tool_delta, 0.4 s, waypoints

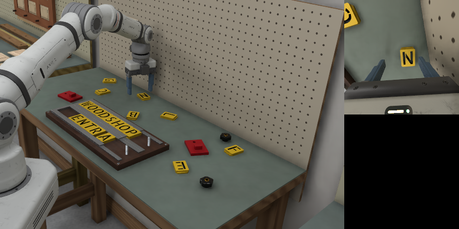R -92 614 1481, 0 100 1, 87 0 50, 80. Base. Camera 651, 2 43 90, 100 -6 0

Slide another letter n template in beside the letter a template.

R499501522500500501493 B500500500
